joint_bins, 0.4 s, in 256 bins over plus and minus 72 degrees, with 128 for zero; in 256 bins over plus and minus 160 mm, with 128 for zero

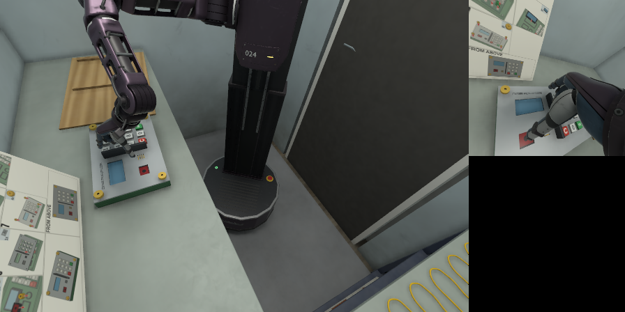R joints 112 47 -141 103 71 -81 154, 483 -341 1004, 13 -1 -99, -7 -100 0, 61, tips 12 -11 103, 13 89 104, 5 37 62, -8 35 55, -18 33 48. Torso joints 755. Base. Camera 831 35 1501, -64 -7 -77, -20 98 7

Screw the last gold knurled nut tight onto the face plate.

132 127 123 135 129 129 134 191 128 128 128 128 128 128 128 128 128 128 127 129 128 128 129 128 128 128 128
